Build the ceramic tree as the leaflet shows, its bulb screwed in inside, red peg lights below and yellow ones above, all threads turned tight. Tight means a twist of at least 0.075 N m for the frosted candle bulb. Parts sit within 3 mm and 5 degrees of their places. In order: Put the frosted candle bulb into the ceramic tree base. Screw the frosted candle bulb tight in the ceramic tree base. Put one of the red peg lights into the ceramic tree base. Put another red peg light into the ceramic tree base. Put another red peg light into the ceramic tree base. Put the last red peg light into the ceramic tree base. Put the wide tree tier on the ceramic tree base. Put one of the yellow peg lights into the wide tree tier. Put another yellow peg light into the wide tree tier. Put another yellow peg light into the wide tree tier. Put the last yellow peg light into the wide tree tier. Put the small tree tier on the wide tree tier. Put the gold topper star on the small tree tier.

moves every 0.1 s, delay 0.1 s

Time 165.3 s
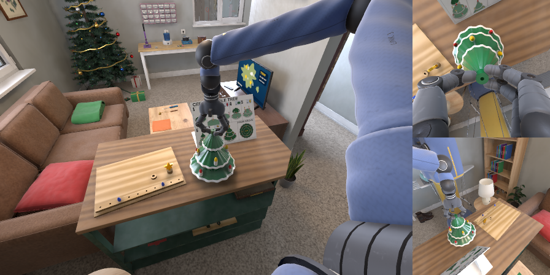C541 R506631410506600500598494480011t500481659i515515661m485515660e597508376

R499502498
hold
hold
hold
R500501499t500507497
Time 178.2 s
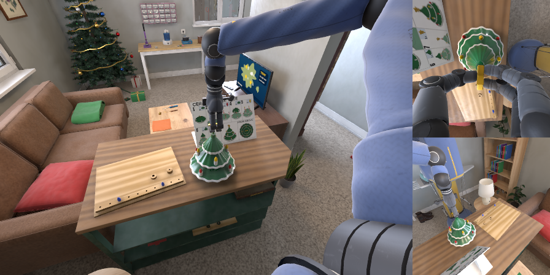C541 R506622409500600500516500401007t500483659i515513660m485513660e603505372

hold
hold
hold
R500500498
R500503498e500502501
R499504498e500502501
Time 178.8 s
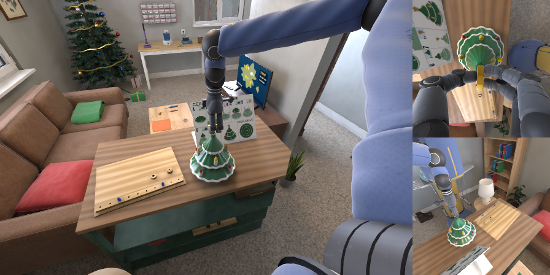C541 R506624409500600500516500401007t500483659i515513660m485514660e603506372

R499503499e500504502
R499503499e501505502
R499503498e502503501
hold
hold
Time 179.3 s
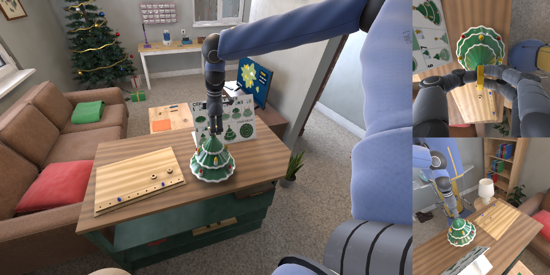C541 R506627409500600500516500401007t500483659i515513660m485513660e603507373

R500499499500500500500
hold
Rt500504498i500496498m500496498
R499499498t500501499i500499499m500499499
Rt500499500i500501500m500501500
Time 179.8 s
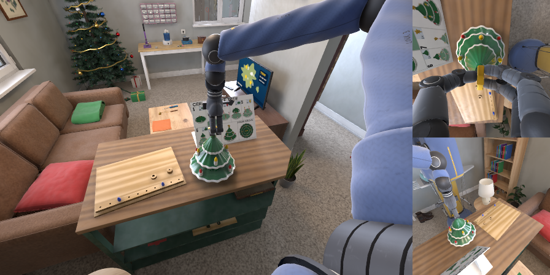C541 R506627409500600500516500401007t500483659i515513660m485513660e603507373

Rt500498500i500502500m500502500
Rt500497500i500504500m500504500
Rt500496500i500505500m500505500
Rt500492500i500509500m500508500
Rt500495500
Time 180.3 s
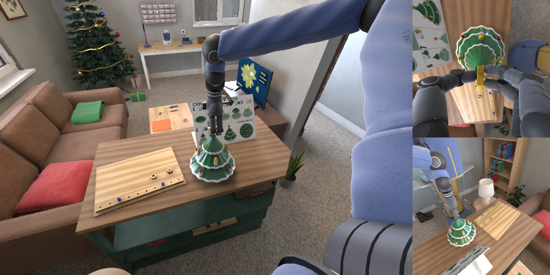C541 R506627409500600500516500401014t500480659i515516660m485517660e603507373

hold
hold
hold
hold
R500491499
R500484499
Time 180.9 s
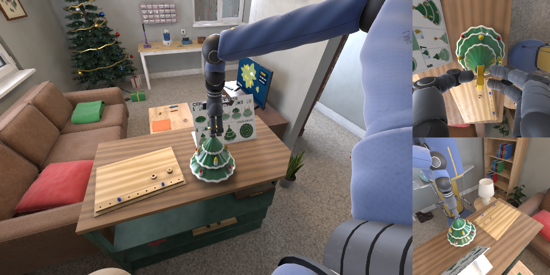C541 R506627409500600500516500401026t500475659i515524660m485523660e603507373

R499477498
R498474497t500497500i500503500m500503500
R494477494t500489501i500512501m500512501
R489485488t500486507i500515508m500516508
R479491479t500487509i500513508m500513508e487492502
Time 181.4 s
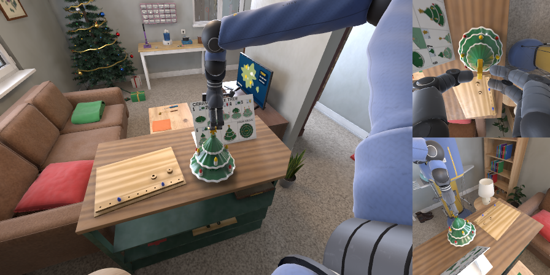C541 R505616409500600500516500401032t500472659i515527660m485526660e604503371

R471493471t500492507i500508507m500508507e482492504
R468494466e479494506
R469496467t500498501e479496506
R475497473t500498501e483498505
R483498481t500500499e489500504
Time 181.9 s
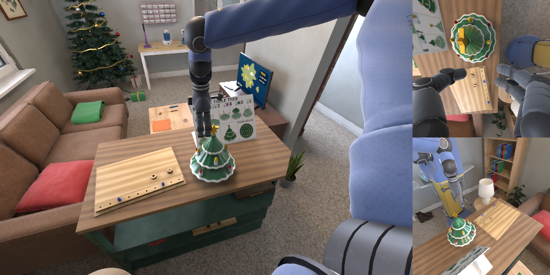C541 R491613394500600501516501401060t500458668i515541669m485540669e594498373

R492498490t500501499
R497499496t500501499
hold
hold
hold
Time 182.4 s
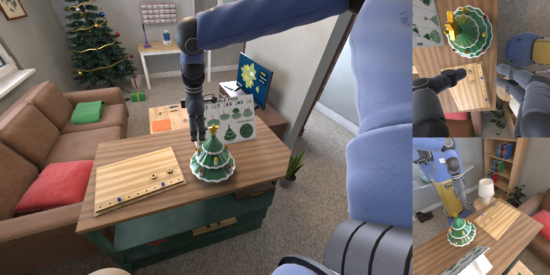C541 R487613390500600500516500401060t500458667i515541669m485540669e590497374

hold
hold
hold
hold
hold
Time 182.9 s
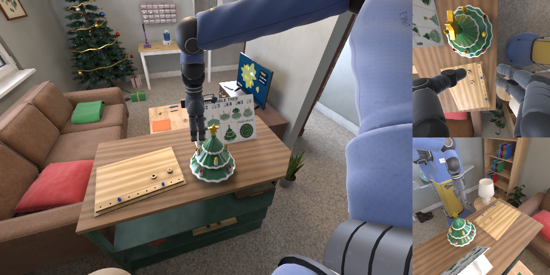C541 R487613390500600500516500401060t500458667i515541669m485540669e590497374

hold
hold
hold
hold
hold
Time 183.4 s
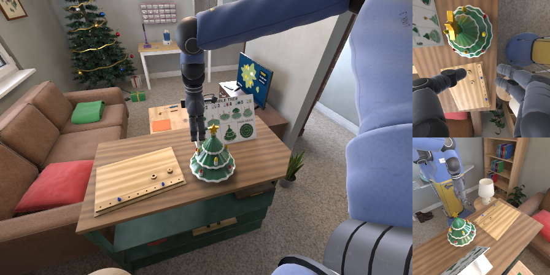C541 R487613390500600500516500401060t500458667i515541669m485540669e590497374

done
